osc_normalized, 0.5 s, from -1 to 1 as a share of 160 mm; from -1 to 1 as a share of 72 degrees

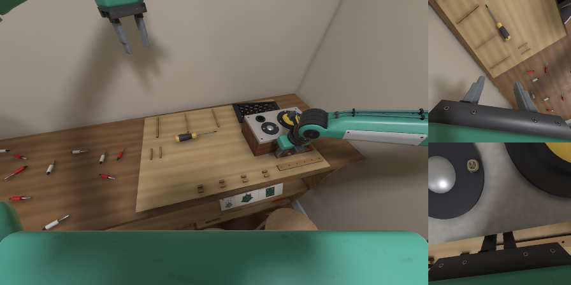R 485 -284 40, 20 5 -98, 23 -97 0, 12. L 648 238 386, 0 0 -100, -87 50 0, 58. Base. Head 0 50. Camera 132 -1 539, 63 0 -77, 0 -100 0

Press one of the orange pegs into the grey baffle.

[0.007, -0.007, 0.418, 0.000, 0.000, 0.000, 1.00, 0.000, 0.000, 0.000, 0.000, 0.000, 0.000, -0.06, 0.000, 0.000, 0.000, 0.000, 0.000]
